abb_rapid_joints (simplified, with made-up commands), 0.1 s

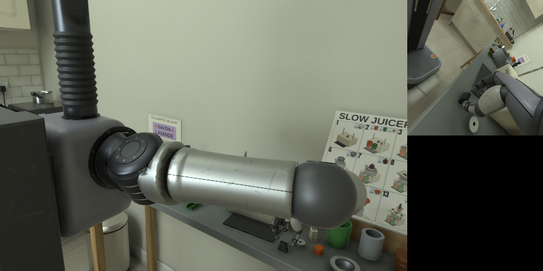R joints 124 80 36 97 -47 -65 -91, 399 -301 875, 0 0 -100, 2 100 0, 15, tips 13 20 104, 13 59 105, 5 36 62, -9 34 55. Torso joints 764. Base. Camera -231 -524 1331, 76 59 -28, 62 -78 2
MoveAbsJ [123.7,79.9,36.2,96.5,-46.6,-64.8,-91.4], v10, fine, tool0;
g_MoveTo 14.6;
Set_thumb [12.9,20.4,103.7];
Set_index [12.7,58.6,104.7];
Set_middle [5.4,36.4,61.8];
Set_ring [-8.5,33.8,54.8];
Set_torso [764.5];
Set_base [0.0,0.0,0.0];

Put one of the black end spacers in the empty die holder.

MoveAbsJ [121.8,79.3,35.8,96.1,-45.5,-62.9,-93.8], v80, fine, tool0;
g_MoveTo 11.7;
Set_thumb [12.9,21.8,103.9];
Set_index [12.7,56.0,105.8];
Set_middle [5.4,36.6,63.0];
Set_ring [-8.5,34.3,55.4];
Set_base [0.0,0.1,0.0];
